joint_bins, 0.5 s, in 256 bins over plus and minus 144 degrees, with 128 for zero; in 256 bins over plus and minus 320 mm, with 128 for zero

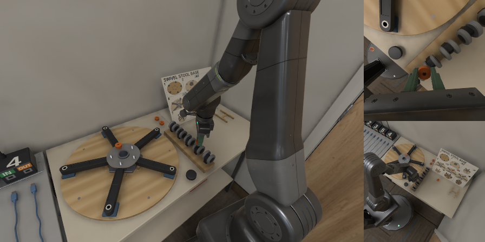R joints -5 34 108 -1 39 -60, 448 -36 119, 0 -1 -100, 91 -42 0, 27. Torso joints 462. Base. Camera 14 311 641, 69 -39 -61, -43 -90 9

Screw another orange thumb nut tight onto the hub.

112 130 122 128 132 96 34 128 128 128 128
